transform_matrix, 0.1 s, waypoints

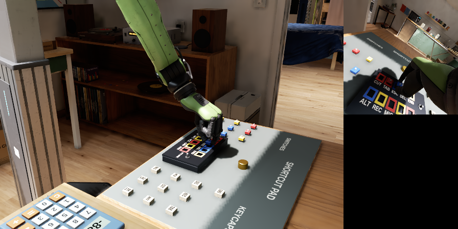R 169 -598 55, 5 -7 -100, 20 -98 7, 4, tips 15 33 124, 16 60 125, 7 44 65, -11 42 57. Base. Camera -452 -1083 445, 65 66 -37, 72 -70 0
matrix: 0.980 0.196 0.045 0.169 0.198 -0.978 -0.066 -0.598 0.031 0.073 -0.997 0.055; gripper: 0.004; thumb: 0.015 0.033 0.124; index: 0.016 0.060 0.125; middle: 0.007 0.044 0.065; ring: -0.011 0.042 0.057
base: 0.000 0.000 0.000

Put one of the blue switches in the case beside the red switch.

matrix: 0.980 0.195 0.045 0.169 0.198 -0.978 -0.066 -0.598 0.031 0.074 -0.997 0.055; gripper: 0.001; thumb: 0.016 0.041 0.122; index: 0.017 0.053 0.123; ring: -0.010 0.041 0.059
base: -0.001 0.000 0.001
